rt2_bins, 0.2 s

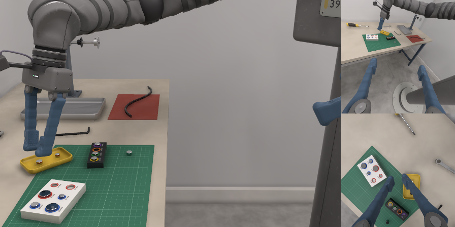R 694 -333 72, 28 5 -96, 19 -98 0, 24. L 397 109 223, 14 -85 -51, -97 -21 9, 124. Camera 947 347 409, -62 -69 -37, -75 67 0

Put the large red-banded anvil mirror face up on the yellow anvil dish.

0 134 158 129 131 113 131 206 128 128 128 128 128 128 0
